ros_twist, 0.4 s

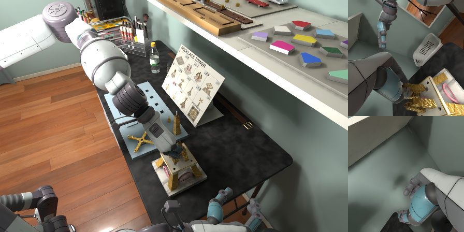R 648 -641 997, 90 31 -30, 32 -95 0, 45, tips 21 26 153, 30 91 154, 6 91 154. L 649 -367 931, 48 -7 -88, 9 100 -3, 0, tips 21 -44 153, 24 -73 155, 8 -55 79. Base. Camera 372 -719 1540, 44 57 -70, 78 -63 -2

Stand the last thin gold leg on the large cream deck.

right_twist: {linear: {x: 0.000, y: 0.000, z: 0.000}, angular: {x: 0.00, y: 0.00, z: 0.00}}
right_gripper: {position: 0.045}
right_thumb: {thumb_x: 0.000, thumb_y: 0.000, thumb_z: 0.000}
right_index: {index_x: 0.000, index_y: 0.000, index_z: 0.000}
right_middle: {middle_x: 0.000, middle_y: 0.000, middle_z: 0.000}
left_twist: {linear: {x: 0.002, y: 0.002, z: -0.011}, angular: {x: -0.10, y: 0.03, z: -0.04}}
left_gripper: {position: 0.000}
left_thumb: {thumb_x: 0.000, thumb_y: 0.000, thumb_z: 0.000}
left_index: {index_x: 0.000, index_y: 0.000, index_z: 0.000}
left_middle: {middle_x: 0.000, middle_y: 0.000, middle_z: 0.000}
cmd_vel: {linear: {x: 0.000, y: 0.000}, angular: {z: 0.000}}
